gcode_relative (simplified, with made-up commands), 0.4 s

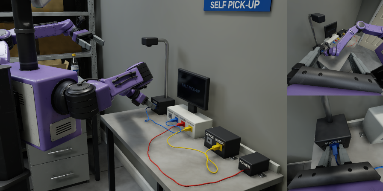R 699 -92 45, 69 -36 -62, -46 -89 0, 28. L 545 162 377, 10 -91 -39, -99 -6 -10, 94. Camera -506 -898 563, 78 55 -30, 58 -81 0

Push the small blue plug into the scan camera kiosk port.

T1 G91 G1 X-10.0 Y4.4 Z20.4 A0.0 B0.2 C0.0 S49.8
T2 G91 G1 X-0.2 Y0.2 Z0.0
